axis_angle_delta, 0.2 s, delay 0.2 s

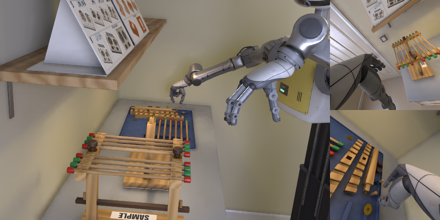R 277 -914 79, -10 -14 -98, 79 -61 0, 16, tips 15 28 134, 16 74 135, 7 47 80, -11 43 71. L 519 429 461, 0 0 -100, -100 0 0, 104, tips 9 10 133, 25 -112 135, 6 -113 135, -11 -113 131. Base. Camera 975 1227 755, -27 -91 -31, -96 26 6

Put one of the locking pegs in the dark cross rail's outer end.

right position: 0.2 0.5 -0.8; gripper: 1.7; thumb: 0.0 0.0 0.0; index: 0.0 0.0 0.0; middle: 0.0 0.0 0.0; ring: 0.0 0.0 0.0
left position: 0.0 0.0 0.0
base: 0.0 0.0 0.0
